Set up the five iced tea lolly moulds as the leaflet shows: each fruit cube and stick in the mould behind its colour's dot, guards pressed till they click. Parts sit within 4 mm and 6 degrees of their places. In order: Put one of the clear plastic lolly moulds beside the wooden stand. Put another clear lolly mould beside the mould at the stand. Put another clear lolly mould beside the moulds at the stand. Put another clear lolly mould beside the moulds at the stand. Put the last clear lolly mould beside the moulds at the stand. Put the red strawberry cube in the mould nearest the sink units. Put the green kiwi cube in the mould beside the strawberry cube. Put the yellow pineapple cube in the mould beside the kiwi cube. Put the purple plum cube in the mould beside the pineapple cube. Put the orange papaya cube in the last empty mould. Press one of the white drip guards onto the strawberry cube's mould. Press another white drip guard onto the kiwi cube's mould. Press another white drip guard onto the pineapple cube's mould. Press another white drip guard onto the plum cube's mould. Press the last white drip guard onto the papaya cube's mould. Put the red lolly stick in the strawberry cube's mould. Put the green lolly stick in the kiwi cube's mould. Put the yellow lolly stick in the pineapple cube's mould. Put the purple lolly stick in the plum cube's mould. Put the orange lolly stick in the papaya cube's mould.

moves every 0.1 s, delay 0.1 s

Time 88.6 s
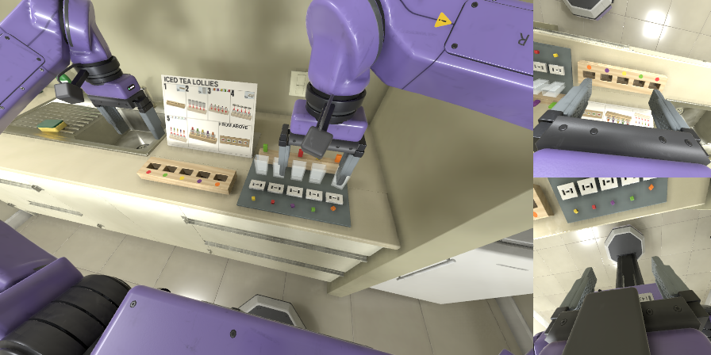C550 R522565304500600500598500479094e595526265 L422570343499600500402499521094e381551279 E512550

hold
B500500495
B501500483
B502500467
R502500500 L503500501 B504500452
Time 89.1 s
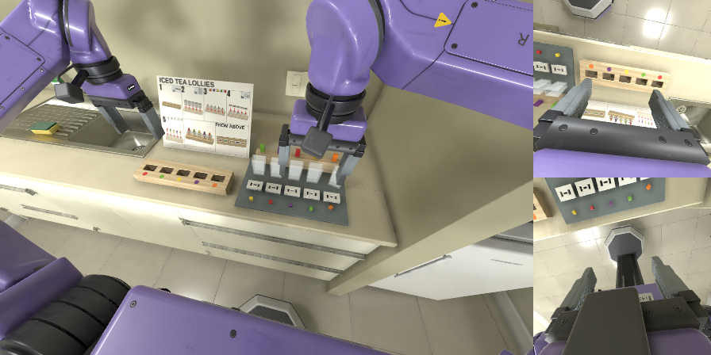C550 R522565304500600500598500479094e595526267 L422570343500600500402500521094e381551278 E512550

B504500441
R503500500 B505500433
L502499500 B505500430
R501500499 B505500431
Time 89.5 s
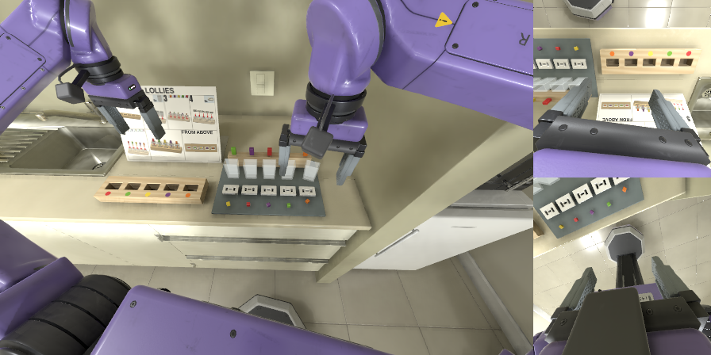C550 R522565304500600500598500479094e594526267 L423570343500600500402500521094e380551276 E512550

B504500436
B504500445
L499500500 B503500458
B502500474
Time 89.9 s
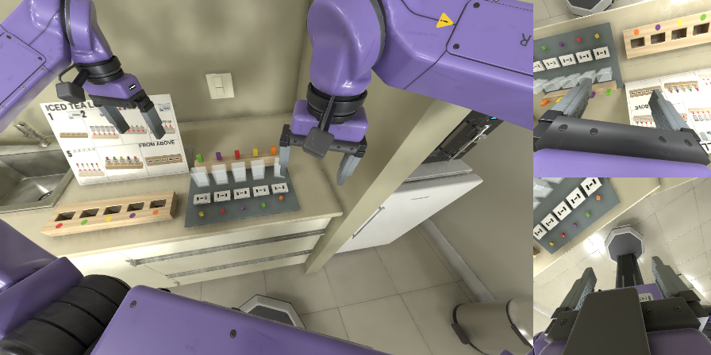C550 R523565304500600500598500479094e594526267 L423570343499600500402499521094e380551277 E512550

R498499499 L497500499
R497499499 L497500498
hold
L499500499
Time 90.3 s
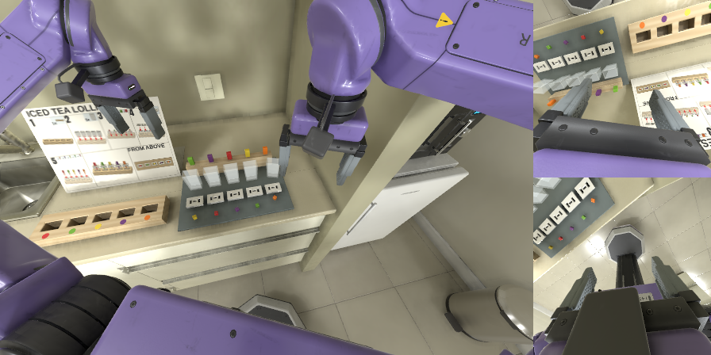C550 R523565304500600500598500479094e595526265 L422570343499600500402499521094e381551279 E512550

hold
hold
hold
hold
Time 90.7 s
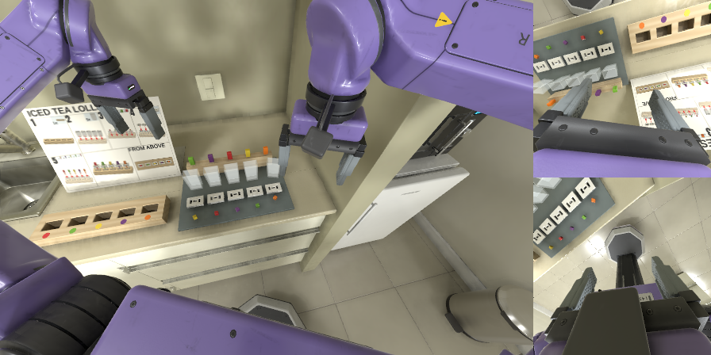C550 R522565304500600500598500479094e595526265 L422570343499600500402499521094e381551279 E512550

hold
E510500
E535500
E568499
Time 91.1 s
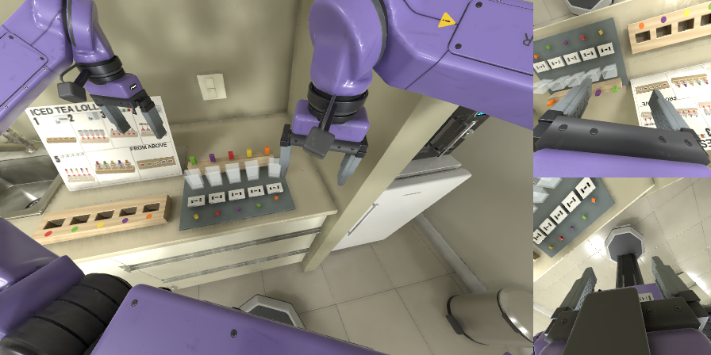C550 R524565304500600500597500477094e596526264 L425570344499600500403499523094e382551282 E513550

E595499
E607499
E598499
E571499
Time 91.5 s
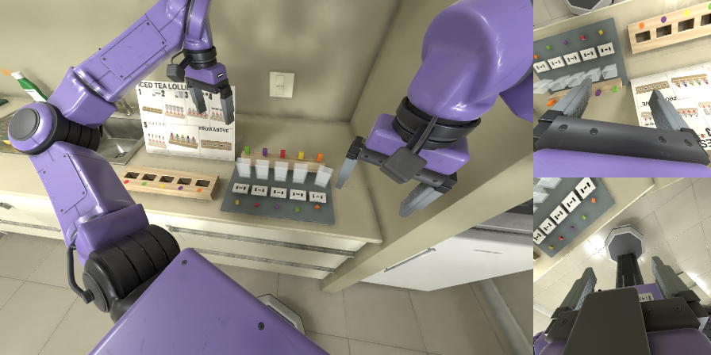C550 R550565290500600500582500442094e602526226 L473570365500600500419499558094e410551323 E536550

hold
hold
hold
hold
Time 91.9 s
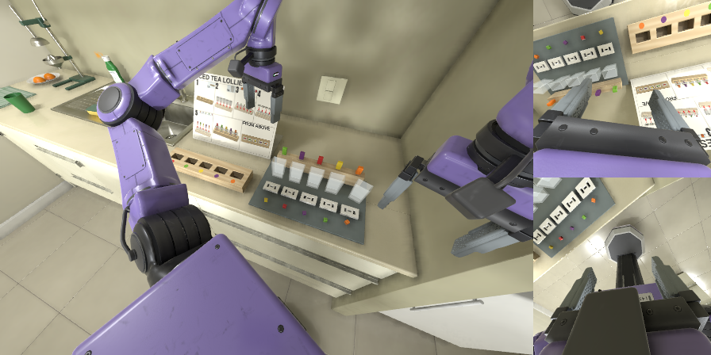C550 R560565280500600500569500428094e599526207 L499570368500600500431499572094e429551338 E546550

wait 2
R501500499
R504500494500502500500 L501503500500502500500
R508500488500505500500 L502507500500505500500
R517500476500510500500 L505514500500510500500
R525500465500514500500 L508520500500515500500
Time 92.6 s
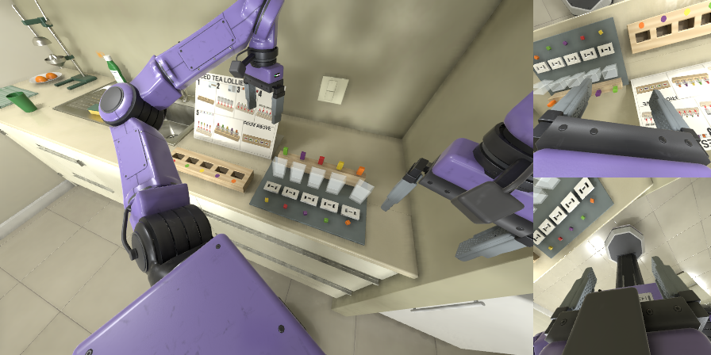C550 R561565278500600500568500427094e600526205 L499571368500600500432500574094e430551338 E546550

R531500457500517500500 L510526500500520500500
R534500452500518500500 L511530500500523500460
R535500450500519500500 L512533501500525500460
R535499450499520500500 L512534502500525499469
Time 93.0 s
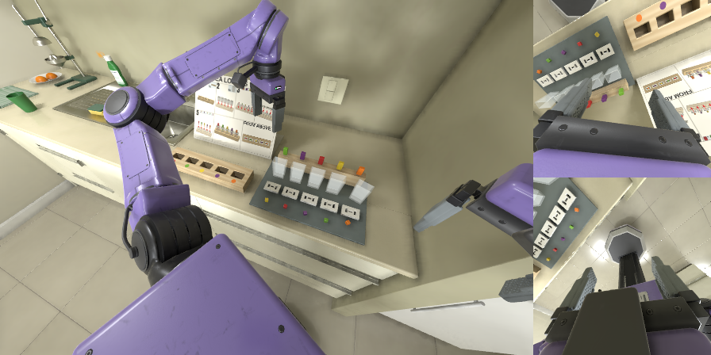C550 R569565269500600501557501418094e604529192 L502577368499600500445499584094e430554339 E546550

R536499450499520500500 L512534501500525499500
R535499450499520500500 L512534501500525499500
R535500450499520500500 L512533501500525500500
R533500453499519500500 L512533501500525500500
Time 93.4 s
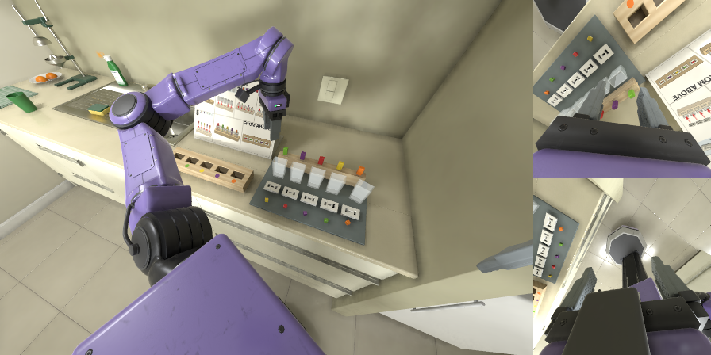C550 R581565251500600501536501407094e607534174 L506589369500600500473500596052e430557341 E546550

R527500461499515500500 L512533501500525500500
R520500472499511500500 L511534501500525499500
R511500483499507499500 L511535502500525499500
L511534502500525499500
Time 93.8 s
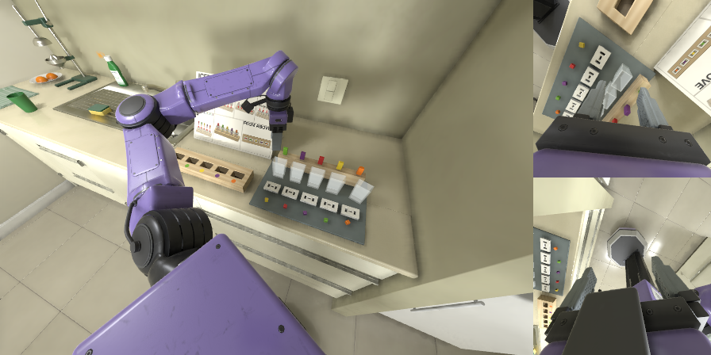C550 R590565238499600501518501402094e606541161 L510599369499600500501500600052e432559342 E546550

L511533502500524500500
R501500499500500500500 L510529501500522500500
L508523501500517499500
L506516500500512499500
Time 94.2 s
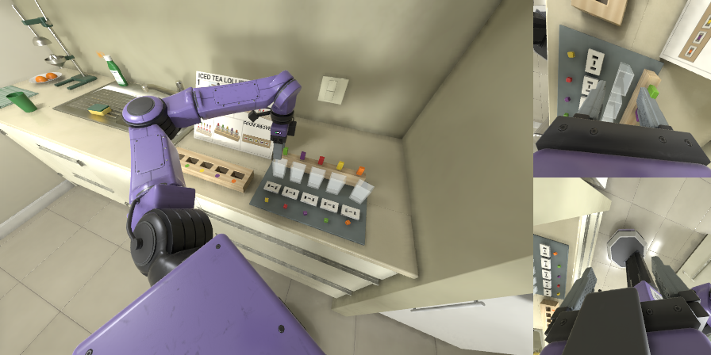C550 R592565236500600500515500401094e606542159 L513610369499600500527501596052e434560343 E546550

L503509500501507499500
hold
hold
L500501500
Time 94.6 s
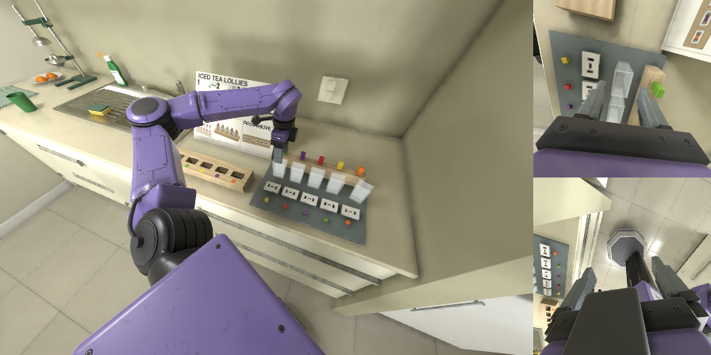C550 R592565236500600500515500401094e605542159 L515614370500600500537500593052e434561344 E546550

hold
hold
L499505500
L498510500500501500500
L497518499
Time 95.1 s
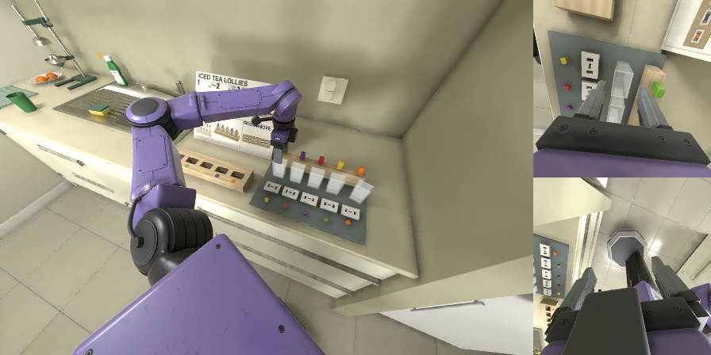C550 R592565236500600500515500401094e605542159 L515615370500600500538500593052e434561344 E546550

L498523499
L499522500
L500517500
L500510500
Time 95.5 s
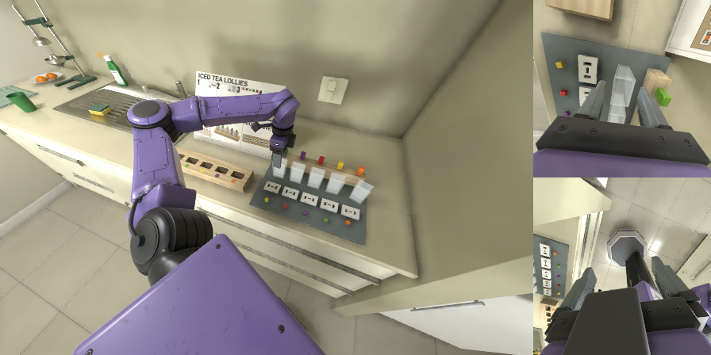C550 R592565236500600500515500401094e606542159 L514620369500600500538500592052e434562344 E546550

R500500500
hold
L500500500500500500475
L500500500
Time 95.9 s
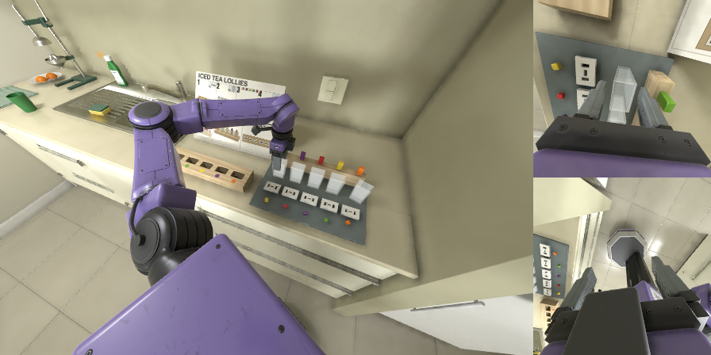C550 R592565236500600500515500401094e606542159 L514623369500600500538500592052e434563344 E546550

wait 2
L500499500
L499493500
L497485500
L487473502
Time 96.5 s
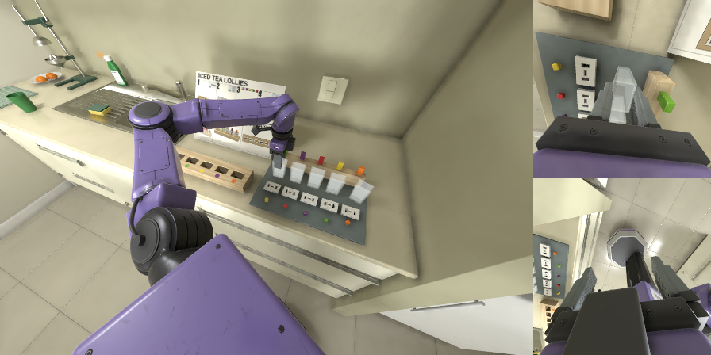C550 R592565236500600500515500401094e606542159 L514623369500600500538500592031e434563344 E546550

L475464504
L460466507
L451473509
L454484508
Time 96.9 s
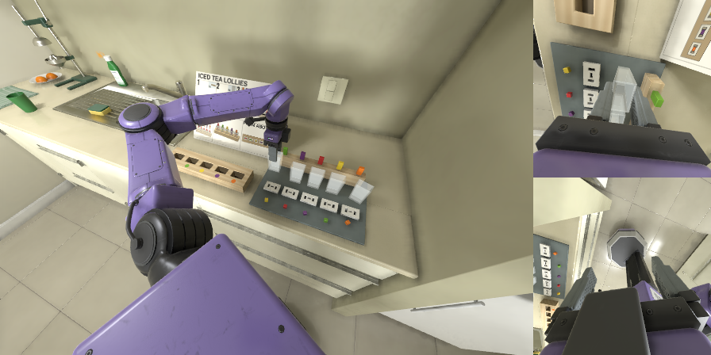C550 R592565236500600500515500401094e605542159 L509615370501600501538499592031e428564341 E546550

L464493506
L478498503
hold
hold
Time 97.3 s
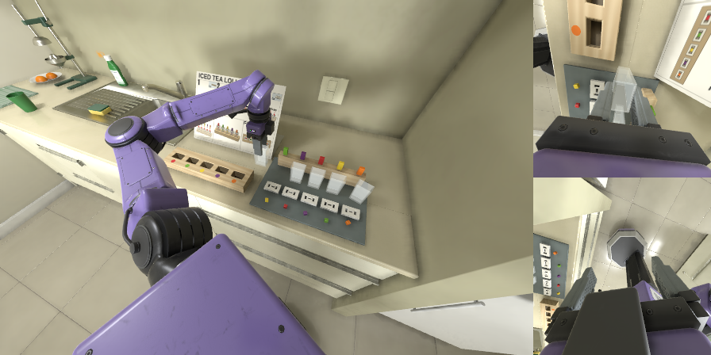C550 R592565236500600500515500401094e606542159 L495610373501600500538499592031e421570337 E546550

hold
hold
L493500501
L484500503
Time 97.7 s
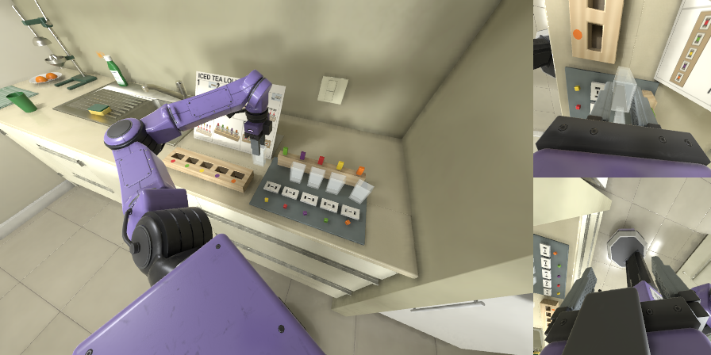C550 R592565236500600500515500401094e606542159 L494610373500600500538500592031e420570337 E546550

L468500506
L452500509
L438500511
L429501513
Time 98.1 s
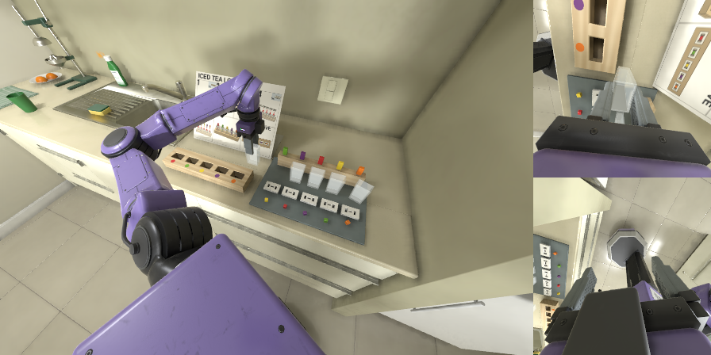C550 R592565236500600500515500401094e605542159 L488610374501600500538499592031e415576333 E546550

L425502513
L423502513
L422501513
L421500514
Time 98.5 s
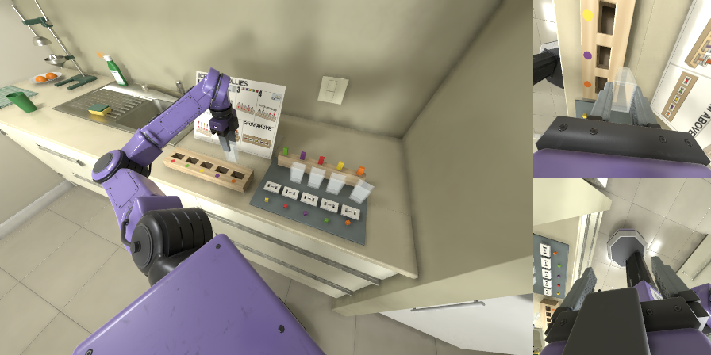C550 R592565236500600500515500401094e606542159 L464610379501600500538499592031e408586324 E546550

L421500514
L421500514
L422501514
L422501514
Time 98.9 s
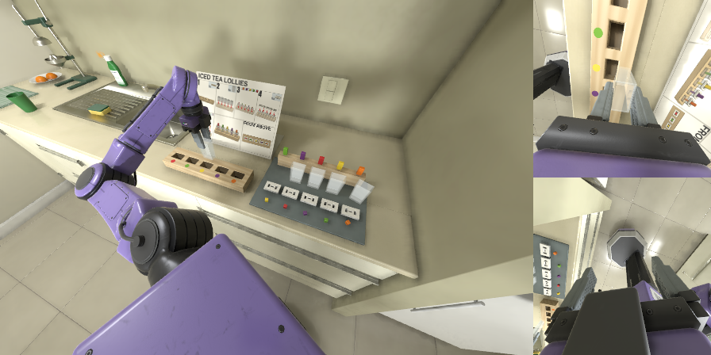C550 R592565236500600500515500401094e606542159 L440610383501600500538500592031e402588316 E546550

L425501513
L431501512
L446504510
L463507507
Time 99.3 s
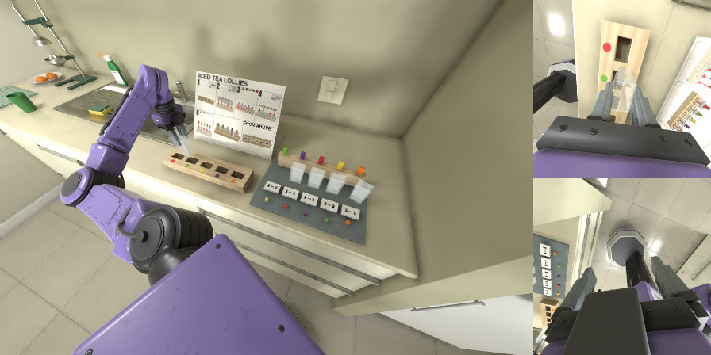C550 R592565236500600500515500401094e606542159 L416610388501600500538500592031e399586311 E546550

L480507504
hold
hold
L499500500
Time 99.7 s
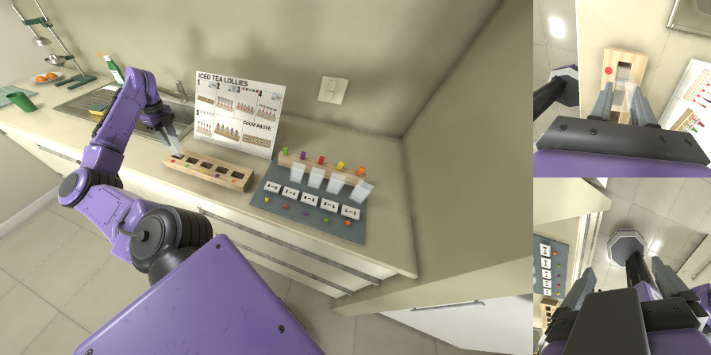C550 R592565236500600500515500401094e606542159 L407612389500600500538500592031e399586311 E546550

hold
hold
L500503501
L500507501
L500515502
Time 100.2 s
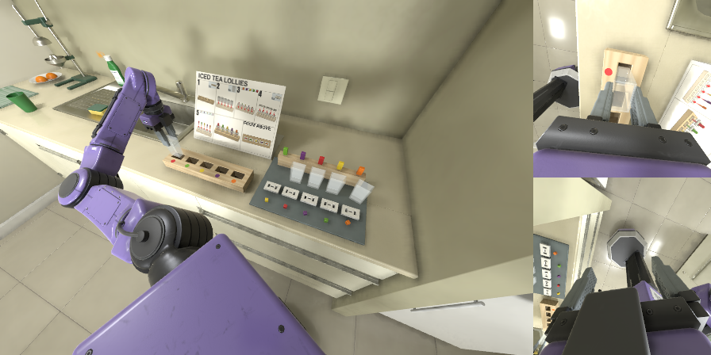C550 R592565236500600500515500401094e606542159 L407613390500600500538500592031e399586311 E546550

L500520501
L500523501
L500523500
L500519500
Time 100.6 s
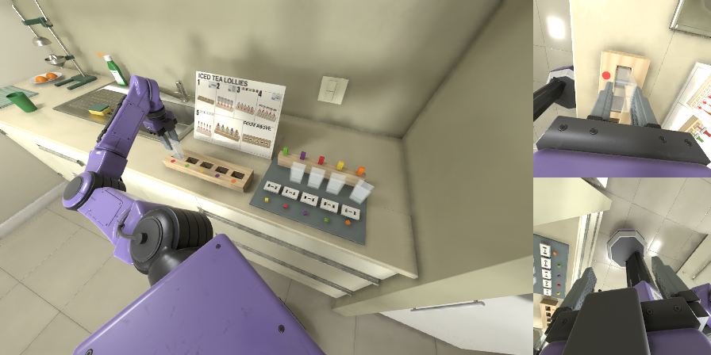C550 R592565236500600500515500401094e606542159 L407619390500600500538500592031e399589310 E546550

L500515500
hold
hold
hold
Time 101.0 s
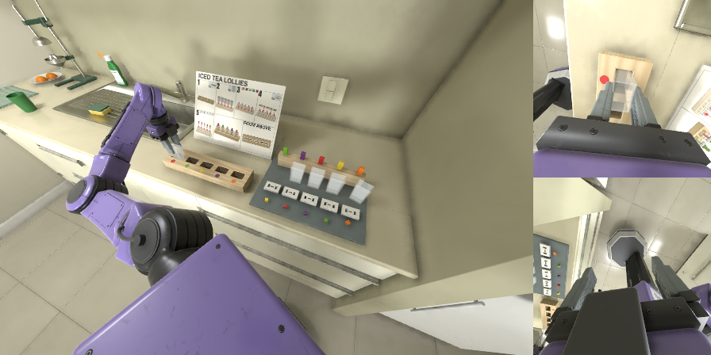C550 R592565236500600500515500401094e606542159 L407623390500600500538500592031e399591310 E546550

hold
hold
L500502500500499500521
hold
hold
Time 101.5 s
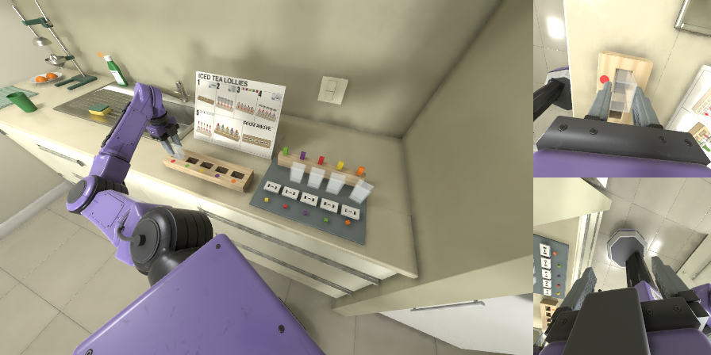C550 R592565236500600500515500401094e606542159 L407624390500600500538500593050e399591310 E546550

L500500500500500500500
L500496499
L500490499
L501482500
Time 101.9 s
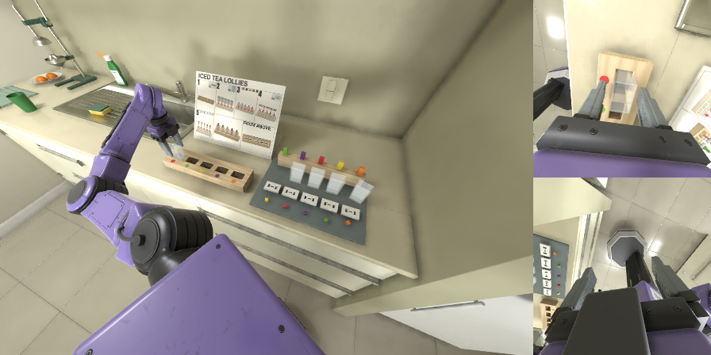C550 R592565236500600500515500401094e606542159 L407624390500600500538500593052e399592309 E546550

L502475500
L511474498
L525479494
L541486491
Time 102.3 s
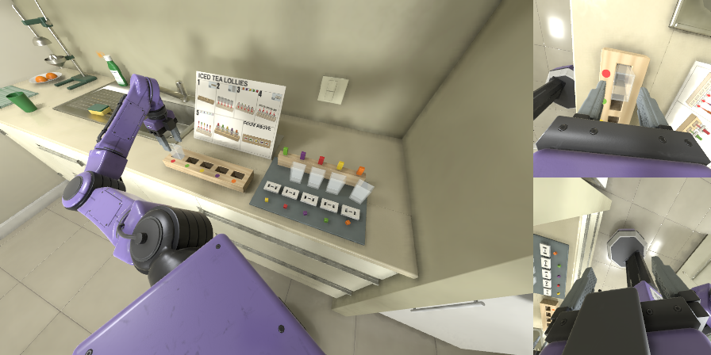C550 R592565236500600500515500401094e606542159 L408616390500600500538500593052e399588310 E546550

L556493488
L565497486
L570499484
L572500483
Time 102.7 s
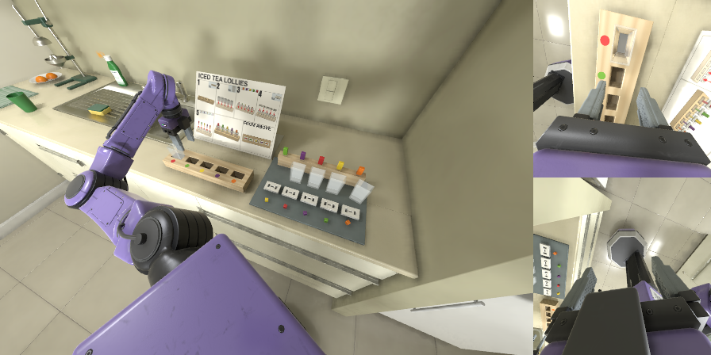C550 R592565236500600500515500401094e606542159 L425614386499600501538500593052e400589311 E546550

L573500483
L573500483
L573500483
L573500483
